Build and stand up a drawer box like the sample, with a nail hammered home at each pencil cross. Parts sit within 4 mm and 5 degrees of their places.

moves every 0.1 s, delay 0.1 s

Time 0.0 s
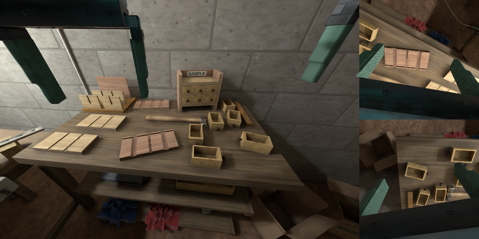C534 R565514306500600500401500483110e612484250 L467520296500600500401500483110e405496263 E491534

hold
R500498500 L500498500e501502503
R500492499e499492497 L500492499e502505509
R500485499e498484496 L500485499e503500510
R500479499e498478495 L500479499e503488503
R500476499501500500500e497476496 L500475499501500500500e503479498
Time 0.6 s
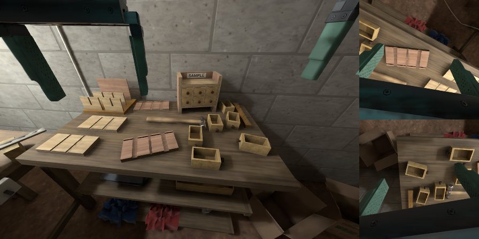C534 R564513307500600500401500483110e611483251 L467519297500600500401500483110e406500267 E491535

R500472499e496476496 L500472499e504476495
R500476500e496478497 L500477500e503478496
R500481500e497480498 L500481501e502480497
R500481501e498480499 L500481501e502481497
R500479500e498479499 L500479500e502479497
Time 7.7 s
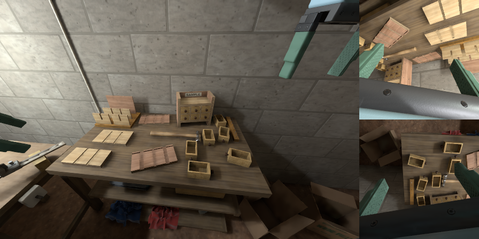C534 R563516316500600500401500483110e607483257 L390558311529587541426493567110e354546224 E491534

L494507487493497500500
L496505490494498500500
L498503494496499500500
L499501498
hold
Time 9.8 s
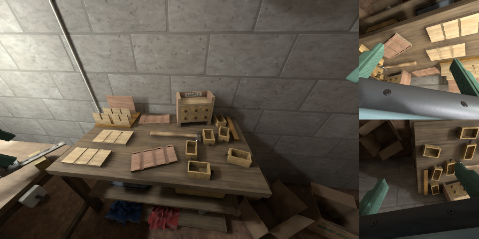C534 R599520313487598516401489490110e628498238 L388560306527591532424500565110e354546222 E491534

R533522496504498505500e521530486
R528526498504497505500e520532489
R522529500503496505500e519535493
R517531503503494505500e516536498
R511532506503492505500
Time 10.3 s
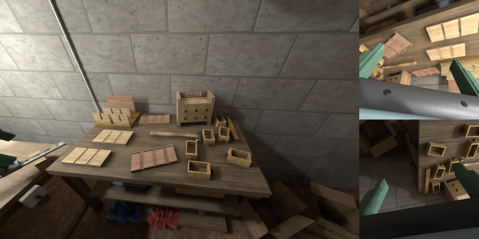C534 R613534313476595521404480482110e638517233 L388560306527591532424500565110e354546222 E491534

R504533509504491505500
R497531511504490504500e510536508
R491529513504488503500e507533515
R486528516504487502500e504529518
R481525517504487501500e502528520
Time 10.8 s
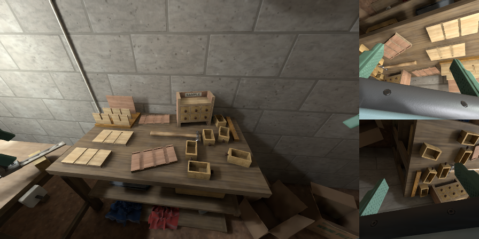C534 R611551319465591522411475461110e643535239 L388560306527591532424500565110e354546222 E491534

R477521518505486500500e500525523
R473517518505485499500e497520525
R471514517505485499500
R471511516506486498500e495514524
R471508515506486497500e494509523 Le499499499
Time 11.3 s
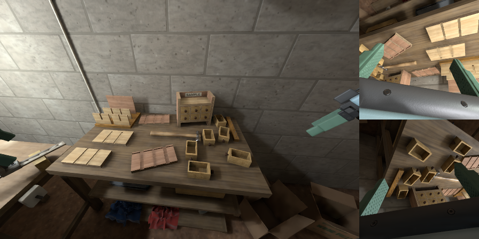C534 R596560329460589521425481437110e641546253 L388561306527591532424500565110e354546222 E491534

R472505514506487497500e493504523 Le499499499
R473502513505488497500e494503521
R475502510505489496500e493500520
R477500508505490496500e493500517
R480499507505491497500e494499514
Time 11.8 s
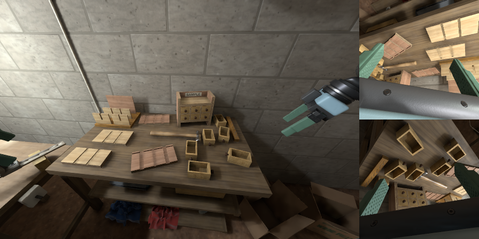C534 R582561335462590521440493420110e637547264 L388560306527591532424500565110e354546222 E491534

R484500506504492497500e494497513
R487499505503494497500
R490499503502496498500
R493499502501497499500
R497499501501498500500
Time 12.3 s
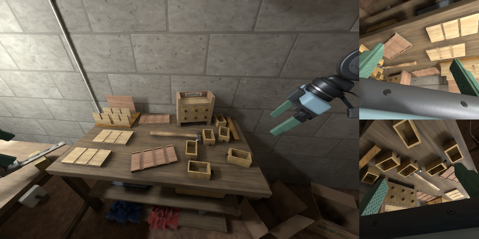C534 R576560337464591521449500414110e635546269 L388560306527591532424500565110e354546222 E491534

hold
hold
hold
B500501499
B501506495
B503514489
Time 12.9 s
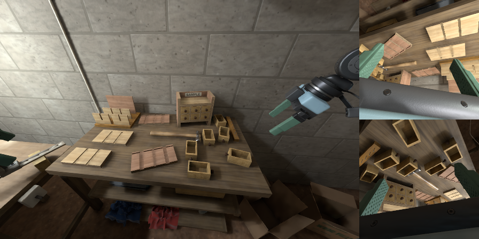C534 R575560337463590522449500414110e634546269 L388560306527591532424500565110e354546222 E491534

B505522483
B507528478
B507531476
B507531476
B506527479
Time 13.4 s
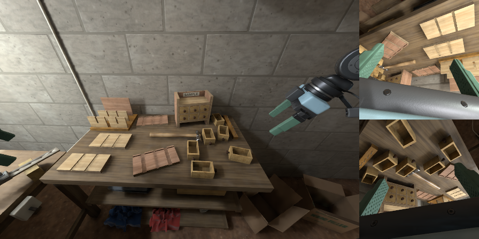C534 R575560337463590522449500414110e635546269 L388560306527591532424500565110e354546222 E491534

B505521483
B504514488
B502506494
hold
hold
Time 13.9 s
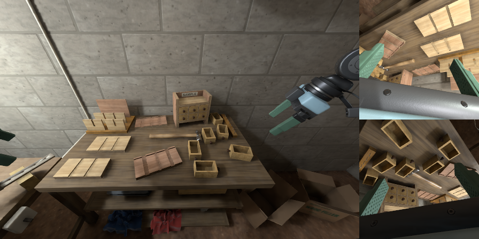C534 R575560337463591522449500414110e634546269 L388560306527591532424500565110e354546222 E491534

hold
hold
hold
hold
hold
B502498497
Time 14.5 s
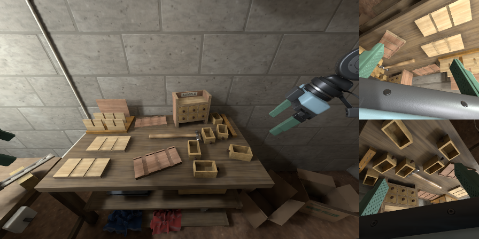C534 R575560337463590522449500414110e634546269 L388560306527591532424500565110e354546222 E491534

B507492488
B515483475
B521476465
B523474461
B521476465
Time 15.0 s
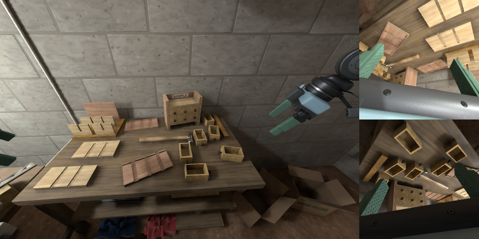C534 R575560337463591522449500414110e637546268 L388560306527591532424500565110e356546226 E491534

B515483475
B507492488
hold
hold
hold
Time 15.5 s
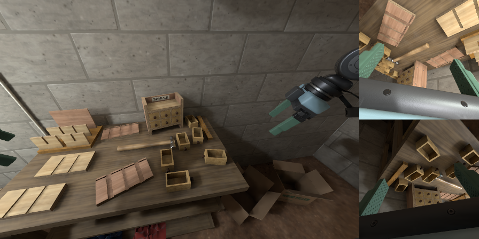C534 R575560337463590521449500414110e634546269 L388560305527591532424500565110e354546222 E491535

hold
hold
hold
hold
L500505504499502503500
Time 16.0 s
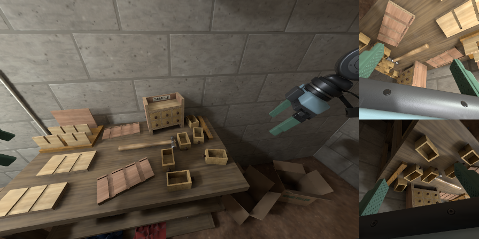C534 R575560337463590522449500414110e635546269 L388560306527591532424500565110e354546222 E491534

L501511509497504506500
L502517514495506508500
L502521517494507510500
L502524519494508512500
L502525520493509513500
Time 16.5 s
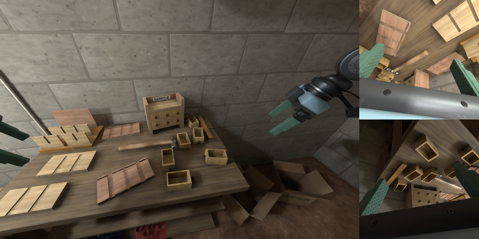C534 R575560337463591522449500414110e635546269 L389570313516596521433495574110e357548235 E491534

L502525521493510513500
L503526522493510513500
L502526521493509513500
L502525521493509513500
L502524521493509513500
